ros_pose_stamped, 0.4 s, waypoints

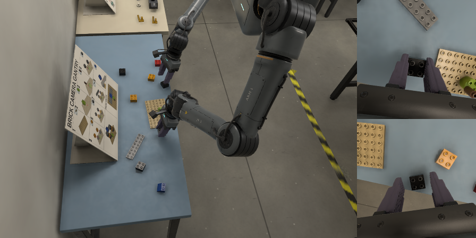R 298 -151 64, 30 13 -95, 40 -92 0, 49. L 335 147 46, 32 5 -95, 14 -99 0, 31. Base. Camera 414 840 1127, -12 -57 -82, -99 11 7
right_pose: {position: {x: 0.2983, y: -0.1506, z: 0.0639}, orientation: {x: -0.966, y: -0.202, z: -0.161, w: 0.034}}
right_gripper: {position: 0.0486}
left_pose: {position: {x: 0.3351, y: 0.1469, z: 0.0459}, orientation: {x: -0.984, y: -0.071, z: -0.165, w: 0.012}}
left_gripper: {position: 0.0306}
base: {forward: 0.0000, left: 0.0000, turn_left: 0.000}

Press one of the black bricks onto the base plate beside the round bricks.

right_pose: {position: {x: 0.2981, y: -0.1514, z: 0.0634}, orientation: {x: -0.964, y: -0.208, z: -0.160, w: 0.035}}
left_pose: {position: {x: 0.3520, y: 0.0806, z: 0.0539}, orientation: {x: -0.983, y: -0.073, z: -0.166, w: 0.011}}
left_gripper: {position: 0.0202}
base: {forward: -0.0002, left: 0.0000, turn_left: 0.000}
